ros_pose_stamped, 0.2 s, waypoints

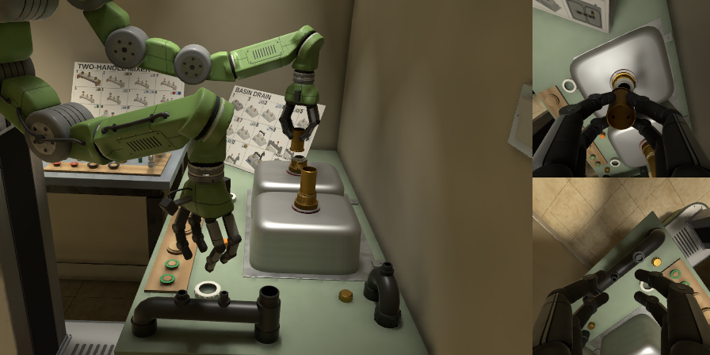R 427 -340 186, 0 0 -100, -75 66 0, 38, tips 18 -27 146, 18 27 146, -18 27 147, -18 -27 146. L 635 223 244, -1 -1 -100, 91 -41 -1, 13, tips 19 13 146, 18 -15 146, -18 -16 146, -18 16 146. Base. Camera 499 -1054 637, 4 92 -38, 100 -2 5
right_pose: {position: {x: 0.4273, y: -0.3396, z: 0.1859}, orientation: {x: -0.415, y: 0.910, z: 0.000, w: 0.001}}
right_gripper: {position: 0.0383}
right_thumb: {thumb_x: 0.0181, thumb_y: -0.0273, thumb_z: 0.1462}
right_index: {index_x: 0.0184, index_y: 0.0270, index_z: 0.1463}
right_middle: {middle_x: -0.0184, middle_y: 0.0269, middle_z: 0.1471}
right_ring: {ring_x: -0.0184, ring_y: -0.0269, ring_z: 0.1461}
left_pose: {position: {x: 0.6353, y: 0.2226, z: 0.2438}, orientation: {x: 0.839, y: 0.544, z: -0.006, w: 0.000}}
left_gripper: {position: 0.0126}
left_thumb: {thumb_x: 0.0191, thumb_y: 0.0133, thumb_z: 0.1460}
left_index: {index_x: 0.0184, index_y: -0.0154, index_z: 0.1456}
left_middle: {middle_x: -0.0184, middle_y: -0.0163, middle_z: 0.1459}
left_ring: {ring_x: -0.0184, ring_y: 0.0159, ring_z: 0.1458}
base: {forward: 0.0000, left: 0.0000, turn_left: 0.000}

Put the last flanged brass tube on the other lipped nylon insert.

right_pose: {position: {x: 0.4269, y: -0.3397, z: 0.1860}, orientation: {x: -0.415, y: 0.910, z: -0.001, w: 0.001}}
right_thumb: {thumb_x: 0.0187, thumb_y: -0.0282, thumb_z: 0.1463}
right_index: {index_x: 0.0184, index_y: 0.0276, index_z: 0.1462}
right_middle: {middle_x: -0.0184, middle_y: 0.0268, middle_z: 0.1471}
right_ring: {ring_x: -0.0184, ring_y: -0.0278, ring_z: 0.1466}
left_pose: {position: {x: 0.6399, y: 0.2250, z: 0.2413}, orientation: {x: 0.839, y: 0.545, z: 0.000, w: 0.002}}
left_gripper: {position: 0.0004}
left_thumb: {thumb_x: 0.0185, thumb_y: 0.0024, thumb_z: 0.1416}
left_index: {index_x: 0.0184, index_y: 0.0011, index_z: 0.1387}
left_middle: {middle_x: -0.0184, middle_y: 0.0009, middle_z: 0.1387}
left_ring: {ring_x: -0.0184, ring_y: -0.0008, ring_z: 0.1388}
